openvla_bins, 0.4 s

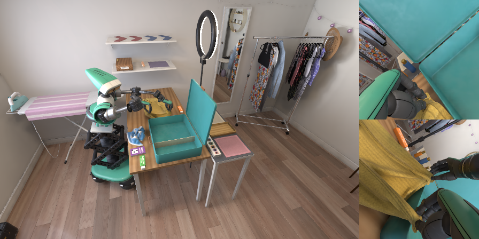R -321 -76 1744, 21 96 19, 93 -25 25, 0, tips 11 44 121, 22 53 125, 2 52 128, -13 47 121, -27 49 109. L -109 -99 1781, 7 83 55, -99 12 -6, 0, tips 15 -41 124, 23 -53 127, 2 -50 125, -13 -47 121, -28 -49 109. Base. Camera 1895, 2 -82 -58

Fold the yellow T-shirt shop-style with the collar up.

129 107 93 136 124 130 0 128 128 128 128 128 128 128 128 128 128 128 128 128 128 128 136 107 95 128 151 131 0 128 128 128 128 128 128 128 128 128 128 128 128 128 128 128 128 128 128
